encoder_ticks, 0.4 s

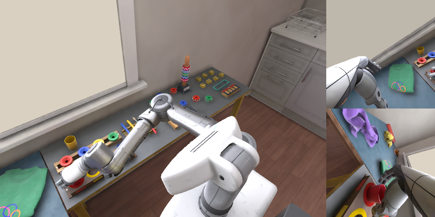R joints 76 24 -86 110 30 -57 26, 571 172 69, 51 -4 -86, 11 99 1, 68, tips 12 9 134, 26 93 135, 7 93 136, -11 44 70. L joints 39 84 -3 124 81 -93 45, 548 423 338, 0 0 -100, -100 0 0, 104, tips 9 10 133, 25 -112 135, 7 -113 135, -11 -113 131. Torso joints 629. Base. Camera 21 223 895, 49 -53 -69, -71 -70 3
2917,2316,1072,3304,2386,1405,2344,68,12,9,134,26,93,135,7,93,136,-11,44,70,2492,3009,2010,3464,2969,990,2563,104,9,10,133,25,-112,135,7,-113,135,-11,-113,131,629,0,0,2048

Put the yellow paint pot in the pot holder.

2964,2333,1088,3329,2436,1394,2349,68,12,8,134,25,93,135,7,93,136,-11,43,71,2498,3010,2009,3461,2972,987,2562,104,9,10,133,25,-112,135,7,-113,135,-11,-113,131,626,0,0,2048
